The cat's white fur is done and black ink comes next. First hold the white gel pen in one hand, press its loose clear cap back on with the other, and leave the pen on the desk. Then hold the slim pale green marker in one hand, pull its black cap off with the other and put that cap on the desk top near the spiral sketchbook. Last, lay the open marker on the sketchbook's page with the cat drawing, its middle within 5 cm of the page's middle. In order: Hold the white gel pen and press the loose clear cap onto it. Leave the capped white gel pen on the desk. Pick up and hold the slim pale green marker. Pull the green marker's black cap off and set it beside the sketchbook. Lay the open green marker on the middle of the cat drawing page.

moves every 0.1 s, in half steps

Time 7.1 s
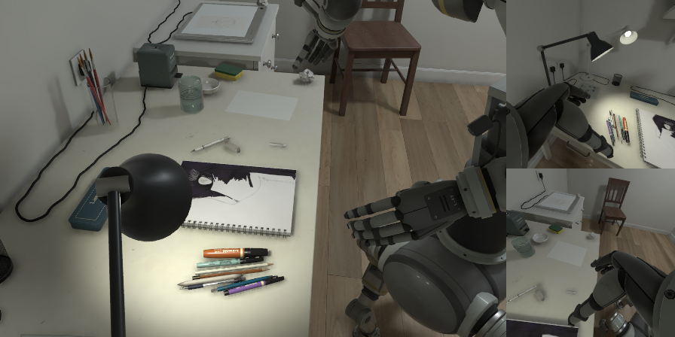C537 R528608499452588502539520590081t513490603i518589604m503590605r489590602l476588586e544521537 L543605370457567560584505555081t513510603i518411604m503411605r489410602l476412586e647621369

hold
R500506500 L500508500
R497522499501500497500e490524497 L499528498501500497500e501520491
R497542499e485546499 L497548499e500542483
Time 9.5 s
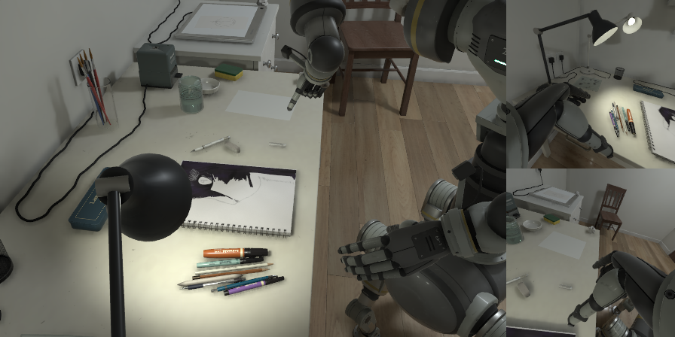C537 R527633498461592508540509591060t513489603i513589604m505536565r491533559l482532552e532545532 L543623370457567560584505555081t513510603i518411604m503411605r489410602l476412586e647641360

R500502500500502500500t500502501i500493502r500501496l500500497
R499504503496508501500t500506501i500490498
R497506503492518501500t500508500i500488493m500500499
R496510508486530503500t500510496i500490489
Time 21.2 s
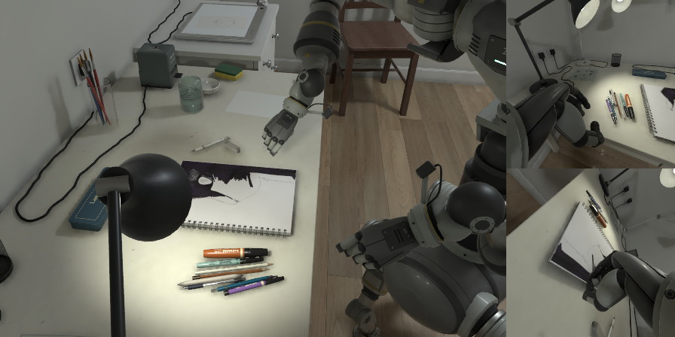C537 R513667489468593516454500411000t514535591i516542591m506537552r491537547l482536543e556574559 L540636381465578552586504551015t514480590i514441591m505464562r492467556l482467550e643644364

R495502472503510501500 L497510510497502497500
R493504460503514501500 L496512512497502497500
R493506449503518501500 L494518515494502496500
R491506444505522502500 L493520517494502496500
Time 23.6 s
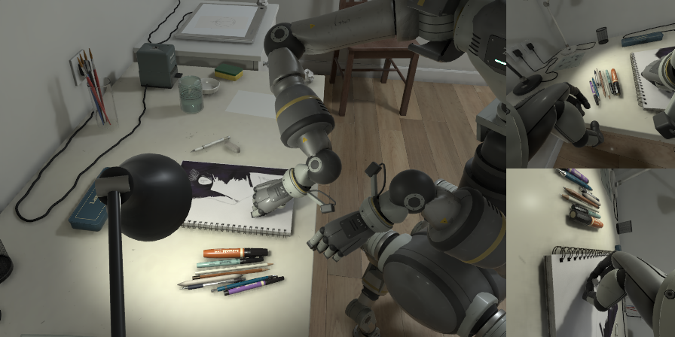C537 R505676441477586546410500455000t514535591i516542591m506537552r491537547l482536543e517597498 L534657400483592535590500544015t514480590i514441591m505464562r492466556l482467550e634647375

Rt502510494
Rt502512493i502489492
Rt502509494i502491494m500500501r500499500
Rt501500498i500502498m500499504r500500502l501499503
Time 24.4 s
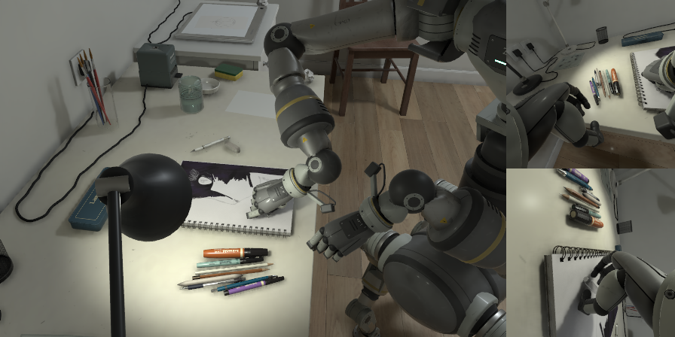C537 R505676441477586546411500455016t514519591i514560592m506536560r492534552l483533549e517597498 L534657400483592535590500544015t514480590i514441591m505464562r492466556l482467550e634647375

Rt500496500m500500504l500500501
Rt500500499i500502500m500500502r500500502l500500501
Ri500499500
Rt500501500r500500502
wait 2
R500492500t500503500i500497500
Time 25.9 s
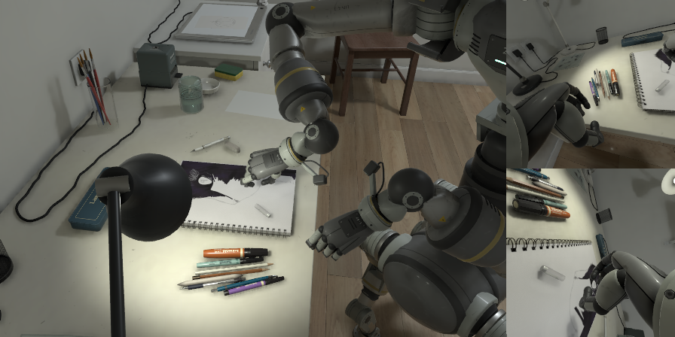C537 R500661452476590537405486472010t514524590i515555591m505536562r492534555l482532550e519590513 L534657401483592535589500545015t514480590i514441591m505464562r492466556l482467550e633647376

R465486588466538518500e534486588 L473492537498492501500e464490500
R466488590465538516500e539484582 L465490546498490501500e455492518
R468490591467538514500e541482577 L463492551500490500500
R466492590466540512500e541478570 L459496554500490500500
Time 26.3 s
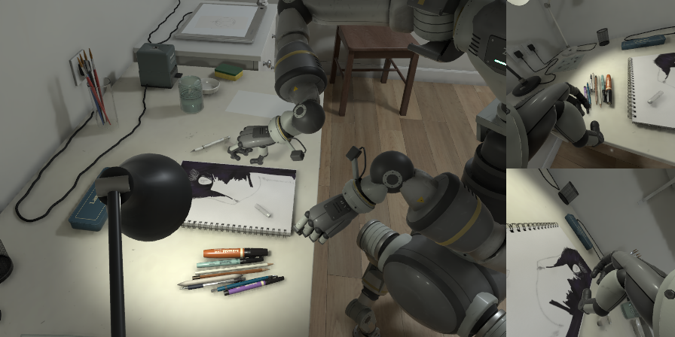C537 R493659471473594520404472505012t514522591i514557592m505536562r492534555l482533550e527586531 L527655410481592534586500550015t514480590i514441591m505464562r492466556l482467550e624646379

R465494588463540511500 L460498556500490500500
R466498590465540508500 L460500556500488500500
R466500592464540506500 L460502556501488502500e457486536
R464502591463540504500 L461508554501490502500e452476514
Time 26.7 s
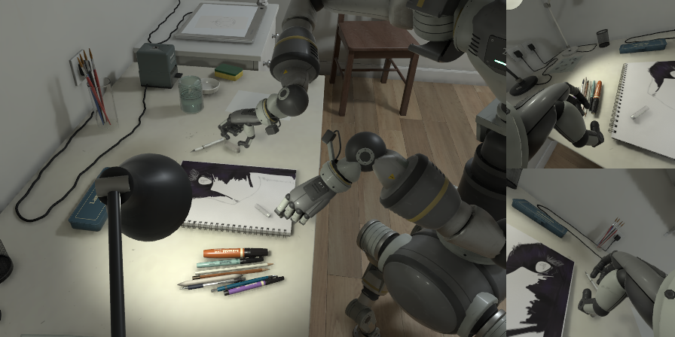C537 R486658489471596503413472541012t514522591i514557592m505536562r492534555l482533550e536581544 L518655422478592532582500557015t514480590i514441591m505464562r492466556l482467550e614645389

R465502588465540502500 L461510552500490500500e449470505
R466506590463540498500 L461514554500488500500e448468508
R465508588463540498500 L463514553501488502500e449466511
R470512578467536497500 L470514542501492502500e459468510
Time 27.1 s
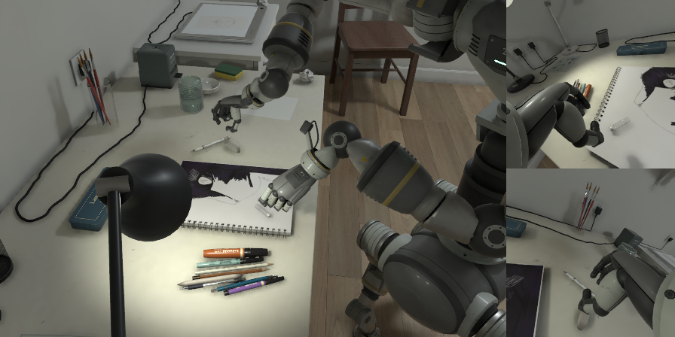C537 R478659508469594486430488570012t514522591i514557592m505536562r492534555l482533550e545577552 L510658434475592530577500564015t514480590i514441591m505464562r492466556l482467550e603638391

R475516564473528496500 L478510529500494500500e467472507
R485518543482518498500 L485508518e475480502
R493518523491510499500 L491504511e484486497
R496514508 L496502506e489490493
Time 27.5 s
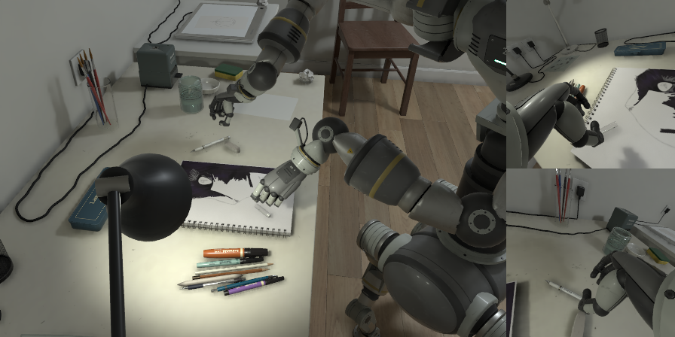C537 R474663518468592477441500581012t514522591i514557592m505536562r492534555l482533550e547576554 L506660438474592529575500566015t514480590i514441591m505464562r492466556l482467550e597633392

R498508501 Le493490492
hold
hold
hold
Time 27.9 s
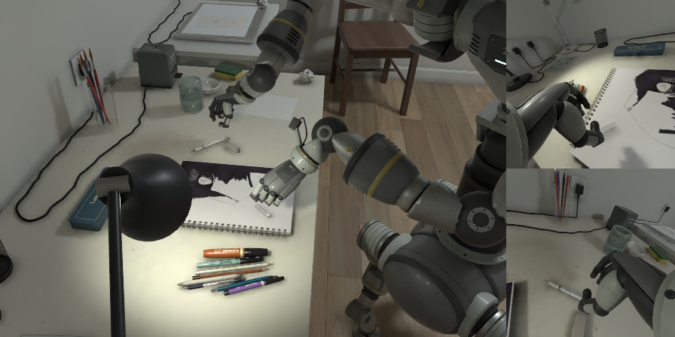C537 R474664518468592477441500581012t514522591i514557592m505536562r492534555l482533550e546576553 L506660439474592529575500566015t514480590i514441591m505464562r492466556l482467550e597632391

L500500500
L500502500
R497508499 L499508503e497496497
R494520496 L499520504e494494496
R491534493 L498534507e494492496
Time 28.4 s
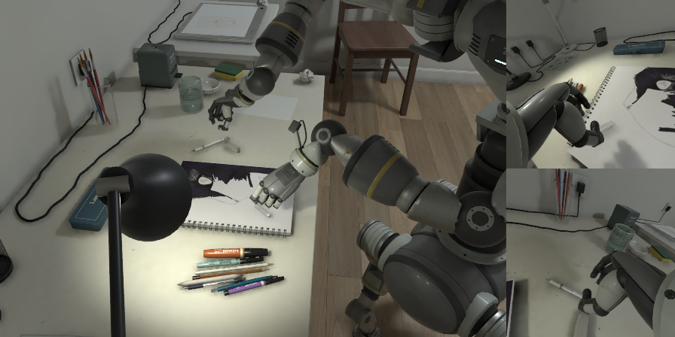C537 R473667517468592477441500581012t514522591i514557592m505536562r492534555l482533550e545577552 L506663439474592529575500566015t514480590i514441591m505464562r492466556l482467550e596631391

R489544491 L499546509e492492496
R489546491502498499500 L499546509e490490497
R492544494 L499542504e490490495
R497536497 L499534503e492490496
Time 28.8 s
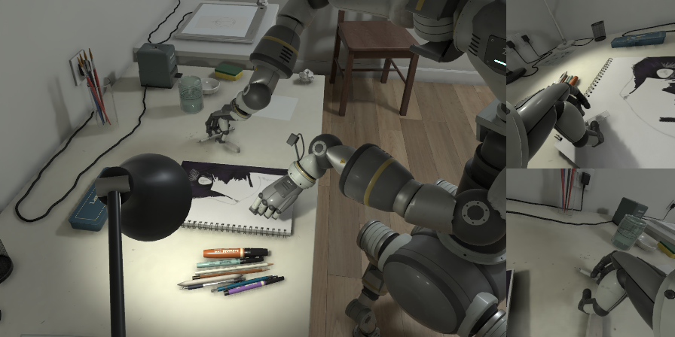C537 R471676516469592477441500580012t514522591i514557592m505536562r492534555l482533550e539581547 L506672441474592529575500566015t514480590i514441591m505464562r492466556l482467550e594629390

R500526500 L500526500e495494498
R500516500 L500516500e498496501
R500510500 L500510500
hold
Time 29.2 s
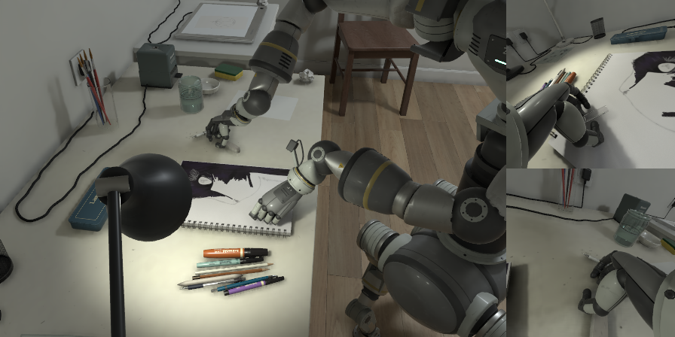C537 R471679515469592477441500580012t514522591i514557592m505536562r492534555l482533550e538583545 L506676441474592529575500566015t514480590i514441591m505464562r492466556l482467550e594628390

R501502502
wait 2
R500492500 Lt500497500i500503500
R501482502 L500502500t500496500i500505500
R500472513 Lt500496500
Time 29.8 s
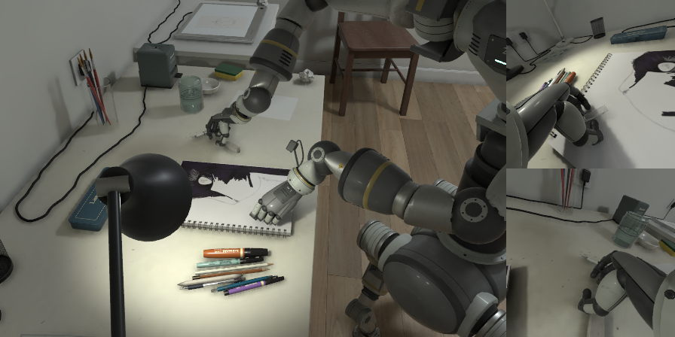C537 R471677516469592477441500580013t514521590i514557592m505536562r492534555l482533550e538582546 L506676441474592529575500566010t514477590i514445591m505464562r492466556l482467550e594628390

R498468526 Lt500497500i500505500
R498472543 Lt500498500i500505500
R498482556 Lt500498500i500505500
R497496560 Lt500498500i501505500
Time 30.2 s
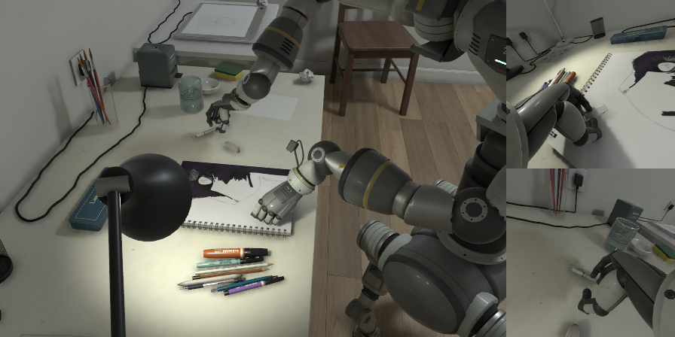C537 R471672526469592477441500580013t514521590i514557592m505536562r492534555l482533550e543578551 L506676441474592529575500566005t514474591i515450592m505464562r492466556l482467550e594628390

R499506558497500499500 Lt500497500i501505500
R500518544 Lt500497500i501505500
R500524530 Lt500501500i500501500
R498528513 Lt501494497i501506496m500500499r500500499l500500499
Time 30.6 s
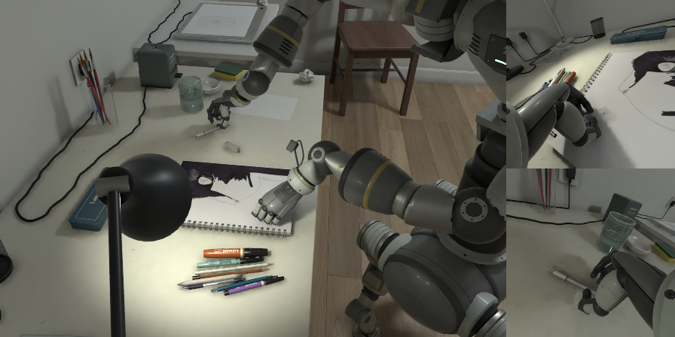C537 R471676534469592476441501580013t514521590i514557592m505536562r492534555l482533550e545577552 L506676441474592529575500566002t514473591i516453592m505464562r492466556l482467550e594628390

R499526503 Lt502487492i503512491m500500497r500500497l500500498
R500518500 Lt502482489i503516488
R500510500 Lt502483490m500500497l501500498
Lt502482490i504517489m500500497r500500498l501499498
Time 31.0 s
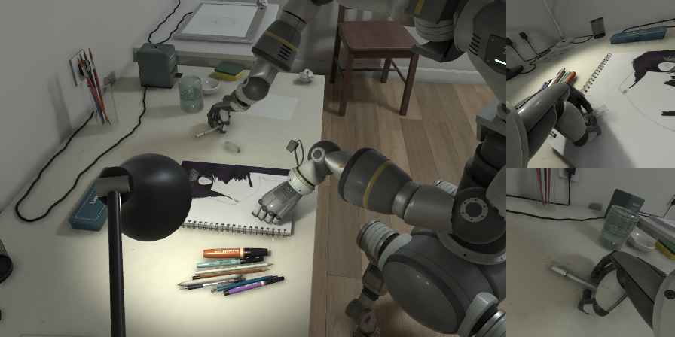C537 R471680534469592476441501580013t514521590i514557592m505536562r492534555l482533550e543579550 L506676441474592529575500566000t515471590i516454591m505464559r492466553l482467548e594628390

Lt501486493i502513492r500500498
Lt501491496i502509495m500500497r500500498l500500498
Lt500492496i501508495r500500498l500500498
Rt500502500i500498500 Lm500500497r500500498
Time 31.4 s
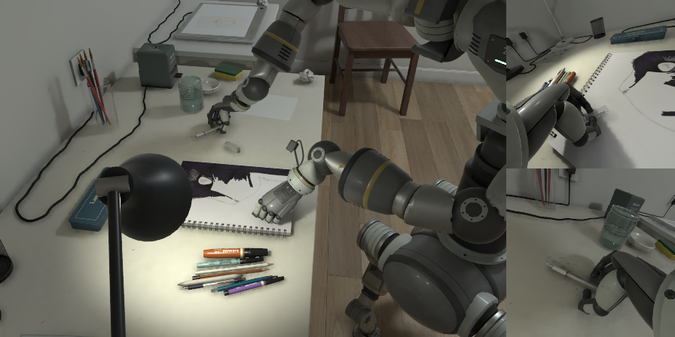C537 R471680534469592476441501580012t514522590i514557592m505536562r492534555l482533550e543579550 L506676441474592529575500566000t515472590i516454591m505464555r492466550l482467545e594628390

Rt500505500i500495500 Lr500500498l500500498
R500502500
Ri501495500 Lt501491496i502509495m500499499r500499498l500499499
Ri501495500 Ll500499499
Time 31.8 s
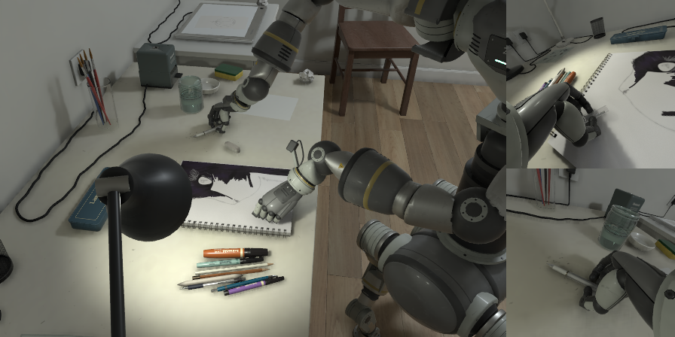C537 R471680534469592476441501580005t514526590i515551592m505536562r492534555l482533550e543579550 L506676441474592529575500566000t515472590i516454591m505463553r492466548l482466544e594628390

Rt500502500i500495500 Lt501490495m500499499
Rt500502500i500495500 Li502510494r500499499l500499499
Rt500503500i500495500 Lt501489495
Rt501501499i501497498
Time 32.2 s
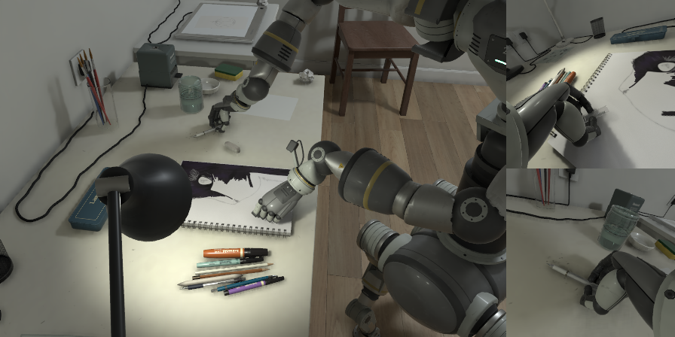C537 R471680534469592476441501580001t514528591i515547592m505536562r492534555l482533550e543579550 L506676441474592529575500566001t515472590i516454592m505462553r492465547l482465542e594628390

Rt501509495i502491494m500500498r500500498l501500498 Lr499499500
Rt502516491i503486489m500500497
R500500500t501513493i502489493r500500497
Rt501507497i501493497m500500497l501500498
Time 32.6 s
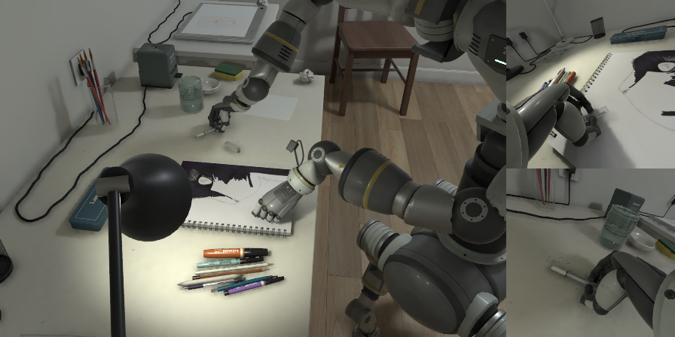C537 R471680534469592476441501580000t515529590i516546591m505536560r492534553l483533548e543579550 L506676441474592529575500566001t515472590i516454592m505462553r491464547l482465542e594628390

Rt501506497i501494497r500500498
Rm500500497r500500498l500500498
Ri501494496r500500498l500500498
Rt501509497i501491496m500500497r500500498
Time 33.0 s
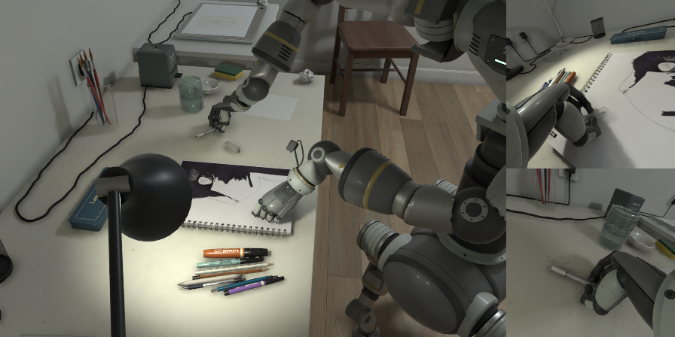C537 R471680534469592476441501580000t515528590i516546591m506536556r492534550l482533545e543579550 L506676441474592529575500566001t515472590i516454592m505462553r491464547l482465542e594628390

hold
Rm500500498r500501498l500501498
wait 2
Rt501511494i502490494m500501499r499501499l500501499
Rt501513493i502489492
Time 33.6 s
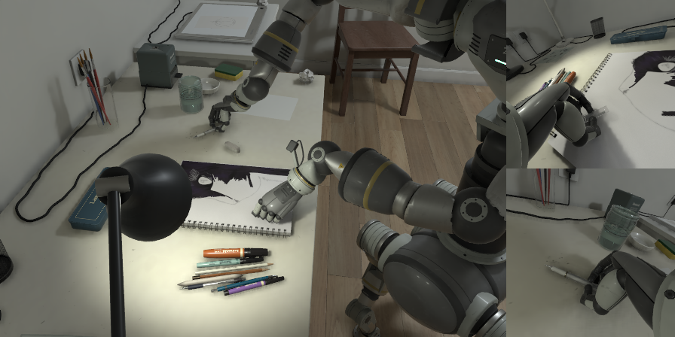C537 R471680534469592476441501580000t515529590i516545592m506537554r492535548l482534543e543579550 L506676441474592529575500566001t515472590i516454592m505462553r491464547l482465542e594628390

Rt501512494i502489493m500501499
Rt501509496i501492495r500501499l500501500
hold
hold
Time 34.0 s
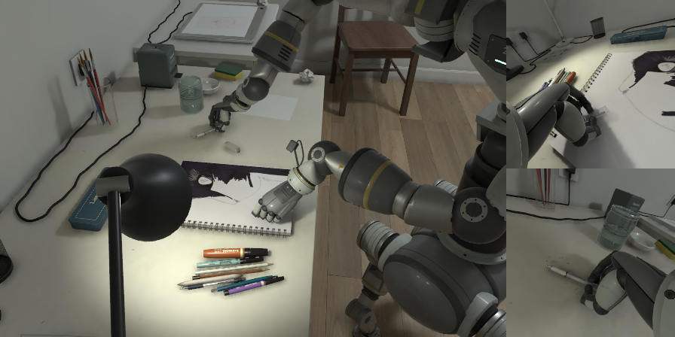C537 R471680534469592476441501580000t515529590i516545592m506538553r491536547l482535543e543579550 L506676441474592529575500566001t515472590i516454592m505462553r491464547l482465542e594628390

R500494500t501510495i502491495 L500496500
R501486497t501509495i502492495 L500492500
R504474488501498502500 L499484498
R512464473503492501500t501509496 L501478497
